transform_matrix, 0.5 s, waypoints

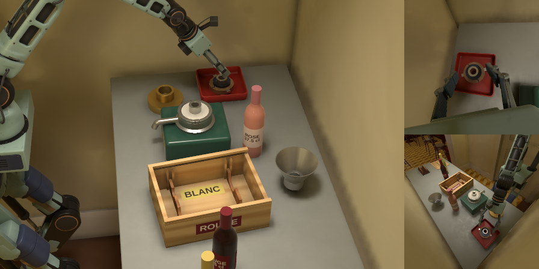R 673 248 101, 52 20 -83, 35 -94 0, 80. Base. Camera 407 -1457 1373, 9 73 -67, 99 -12 1
matrix: 0.779 0.353 0.518 0.673 0.294 -0.936 0.195 0.248 0.554 0.000 -0.833 0.101; gripper: 0.080
base: 0.000 0.000 0.000

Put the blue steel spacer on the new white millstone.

matrix: 0.777 0.355 0.520 0.689 0.293 -0.935 0.201 0.253 0.557 -0.004 -0.831 0.045
